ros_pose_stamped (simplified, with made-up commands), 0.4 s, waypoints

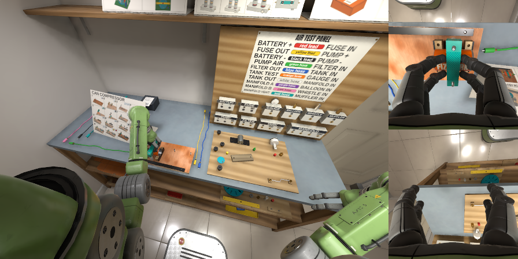R 358 -493 148, 8 -9 -99, 4 100 -9, 126, tips 18 -74 147, 18 74 147, -18 74 147, -18 -74 147. L 493 358 92, 0 0 -100, 2 100 0, 26, tips 19 21 146, 18 -21 146, -18 -21 146, -18 21 146. Base. Camera 109 17 744, 65 15 -74, 23 -97 0
right_pose: {position: {x: 0.3581, y: -0.4934, z: 0.1484}, orientation: {x: 0.020, y: 0.998, z: -0.043, w: 0.042}}
right_gripper: {position: 0.1261}
right_thumb: {thumb_x: 0.0184, thumb_y: -0.0739, thumb_z: 0.1467}
right_index: {index_x: 0.0184, index_y: 0.0737, index_z: 0.1467}
right_middle: {middle_x: -0.0184, middle_y: 0.0737, middle_z: 0.1467}
right_ring: {ring_x: -0.0184, ring_y: -0.0737, ring_z: 0.1467}
left_pose: {position: {x: 0.4934, y: 0.3582, z: 0.0916}, orientation: {x: 0.009, y: 1.000, z: -0.001, w: 0.002}}
left_gripper: {position: 0.0259}
left_thumb: {thumb_x: 0.0189, thumb_y: 0.0209, thumb_z: 0.1459}
left_index: {index_x: 0.0184, index_y: -0.0210, index_z: 0.1458}
left_middle: {middle_x: -0.0184, middle_y: -0.0212, middle_z: 0.1463}
left_ring: {ring_x: -0.0184, ring_y: 0.0209, ring_z: 0.1464}
base: {forward: 0.0000, left: 0.0000, turn_left: 0.000}

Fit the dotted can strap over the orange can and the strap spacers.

right_pose: {position: {x: 0.3582, y: -0.4934, z: 0.1485}, orientation: {x: 0.020, y: 0.998, z: -0.043, w: 0.042}}
right_thumb: {thumb_x: 0.0184, thumb_y: -0.0738, thumb_z: 0.1467}
right_index: {index_x: 0.0184, index_y: 0.0736, index_z: 0.1467}
right_middle: {middle_x: -0.0184, middle_y: 0.0736, middle_z: 0.1467}
right_ring: {ring_x: -0.0184, ring_y: -0.0736, ring_z: 0.1467}
left_pose: {position: {x: 0.4934, y: 0.3582, z: 0.0916}, orientation: {x: 0.003, y: 1.000, z: 0.001, w: 0.002}}
left_gripper: {position: 0.0456}
left_thumb: {thumb_x: 0.0179, thumb_y: 0.0302, thumb_z: 0.1468}
left_index: {index_x: 0.0184, index_y: -0.0309, index_z: 0.1467}
left_middle: {middle_x: -0.0184, middle_y: -0.0297, middle_z: 0.1463}
left_ring: {ring_x: -0.0184, ring_y: 0.0301, ring_z: 0.1463}
base: {forward: 0.0000, left: -0.0001, turn_left: 0.000}
